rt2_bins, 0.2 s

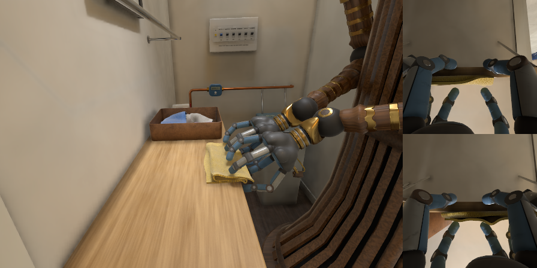R 439 -48 867, 85 0 -53, 38 71 60, 81, tips 0 -51 178, 49 0 178, 0 50 178, -49 0 178. L 438 99 868, 85 1 -53, -38 71 -60, 84, tips 0 52 179, 52 0 179, 0 -51 179, -51 0 179. Base. Camera 534 632 1202, 3 -93 -36, -100 -2 -3

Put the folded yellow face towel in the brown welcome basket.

0 127 128 129 128 128 128 157 128 131 128 126 128 128 128 126 128 130 128 128 127 128 129 128 127 128 156 128 125 127 125 128 127 128 131 127 131 128 127 128 128 128
